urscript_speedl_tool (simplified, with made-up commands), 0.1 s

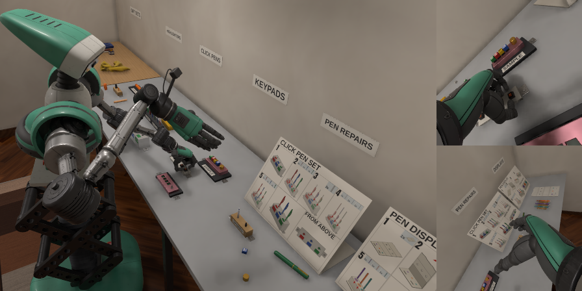R -4 511 883, 50 59 64, 67 20 -71, 96, tips 15 -12 123, 21 106 124, 4 106 125, -13 107 122, -28 104 102. L -99 907 1181, 0 100 0, -87 0 -49, 14, tips 17 -27 107, 17 -68 108, 6 -44 75, -10 -40 66, -21 -39 60. Base. Camera 919, 3 54 84, 100 -6 0

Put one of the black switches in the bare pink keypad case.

right: speedl(in_tool([0.000, 0.000, 0.000, 0.00, 0.00, 0.00]), a=5)
right: rq_move(0)
right: set_thumb([0.000, 0.000, 0.000])
right: set_index([0.000, 0.000, 0.000])
right: set_middle([0.000, 0.000, 0.000])
right: set_ring([0.000, 0.000, 0.000])
right: set_little([0.000, 0.000, 0.000])
left: speedl(in_tool([0.001, 0.002, 0.028, 0.00, 0.00, 0.00]), a=5)
left: rq_move(234)
left: set_thumb([0.000, -0.020, 0.000])
left: set_index([0.000, 0.020, 0.000])
left: set_middle([0.000, 0.000, 0.000])
left: set_ring([0.000, 0.000, 0.000])
left: set_little([0.000, 0.000, 0.000])
set_base([0.000, 0.000, 0.00])
